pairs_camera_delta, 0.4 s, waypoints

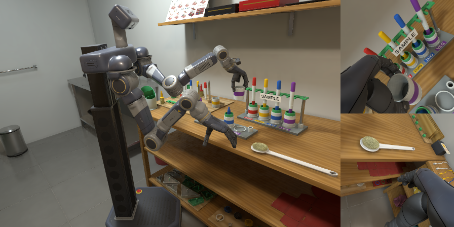R 205 127 937, 9 93 36, 99 -5 -11, 96, tips 15 -12 123, 21 106 124, 4 106 125, -13 107 122, -28 104 102. L 389 -142 1249, 9 93 36, -91 23 -36, 51, tips 14 -13 124, 24 -79 125, 7 -79 125, -10 -43 56, -22 -42 51. Base. Camera 602, -9 -93 -36

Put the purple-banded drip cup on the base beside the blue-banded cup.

R: position x=+0 y=+0 z=+0 rotation rx=-0.1 ry=+0.0 rz=-0.1 | L: position x=+6 y=+82 z=-24 rotation rx=+0.0 ry=+3.1 rz=+0.9 grip=-15 thumb thumb_x=+2 thumb_y=-18 thumb_z=-2 index index_x=-1 index_y=+9 index_z=-1 middle middle_x=+0 middle_y=+9 middle_z=-2 ring ring_x=+0 ring_y=+0 ring_z=+0 little little_x=+1 little_y=+1 little_z=+1 | base forward=+0 left=+0 turn_left=+0.0
